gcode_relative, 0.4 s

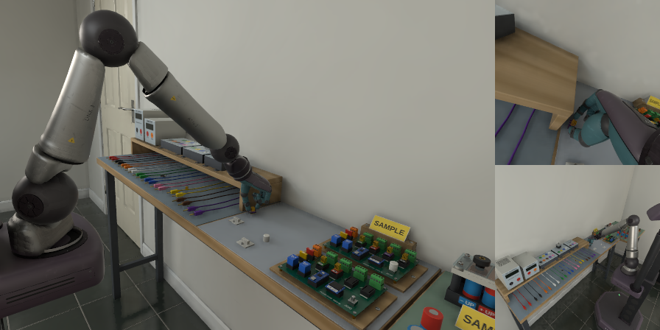R 573 -92 27, 9 16 -98, 97 -25 5, 7, tips 15 31 124, 16 62 126, 7 44 74, -10 41 66, -22 39 59. Base. Camera -24 -720 375, 65 72 -24, 75 -66 6

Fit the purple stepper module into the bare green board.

G91 G1 X-0.2 Y0.1 Z-2.0 A0.0 B0.0 C0.0 S0.9
M100 (thumb) 0.0 6.2 0.0
M100 (index) 0.1 -6.3 0.0
